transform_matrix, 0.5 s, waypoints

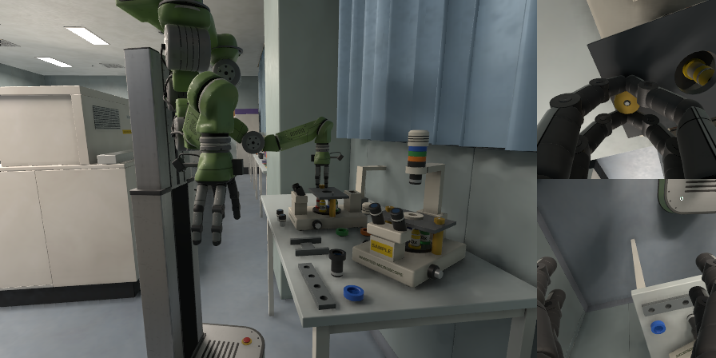R 232 -446 1006, 0 0 -100, 0 100 0, 126, tips 18 -74 147, 18 74 147, -18 74 147, -18 -74 147. L 475 275 951, 0 0 -100, -11 -99 0, 0, tips 19 4 145, 18 -6 146, -18 -4 146, -18 6 146. Base. Camera 410 -980 1195, -14 98 -17, 99 14 -2
right matrix: -1.000 0.000 -0.002 0.232 0.000 1.000 0.001 -0.446 0.002 0.001 -1.000 1.006; gripper: 0.126; thumb: 0.018 -0.074 0.147; index: 0.018 0.074 0.147; middle: -0.018 0.074 0.147; ring: -0.018 -0.074 0.147
left matrix: 0.994 -0.108 0.002 0.475 -0.108 -0.994 -0.001 0.275 0.002 0.001 -1.000 0.951; gripper: 0.000; thumb: 0.019 0.004 0.145; index: 0.018 -0.006 0.146; middle: -0.018 -0.004 0.146; ring: -0.018 0.006 0.146
base: 0.000 0.000 0.000

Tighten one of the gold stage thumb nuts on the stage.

right matrix: -1.000 0.000 -0.001 0.233 0.000 1.000 0.001 -0.446 0.001 0.001 -1.000 1.006
left matrix: 0.813 0.583 0.001 0.474 0.583 -0.813 -0.001 0.274 0.000 0.001 -1.000 0.957; gripper: 0.031; thumb: 0.018 0.023 0.146; index: 0.018 -0.024 0.146; middle: -0.018 -0.024 0.147; ring: -0.018 0.023 0.146
